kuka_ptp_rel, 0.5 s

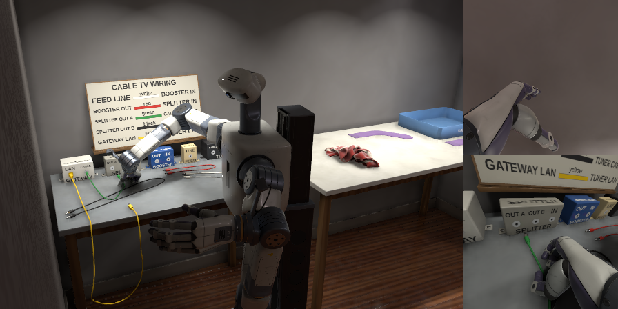R joints 96 71 -123 98 -131 87 -13, 495 -570 -3, 40 -22 -89, -50 -87 -1, 15, tips 17 26 106, 17 69 108, 7 43 74, -10 40 66, -22 39 60. L joints 19 36 71 124 78 -90 69, 370 502 385, 75 -66 1, -66 -75 -9, 96, tips 15 12 123, 21 -106 124, 4 -106 125, -13 -107 122, -28 -104 102. Torso joints 588. Base. Camera 441 1343 849, -22 -91 -36, -97 24 0

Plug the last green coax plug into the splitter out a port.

R: PTP_REL {A1 -2.03, A2 -4.58, A3 2.16, A4 -9.72, A5 7.12, A6 3.32, A7 4.08}
R: GRIP(14.9)
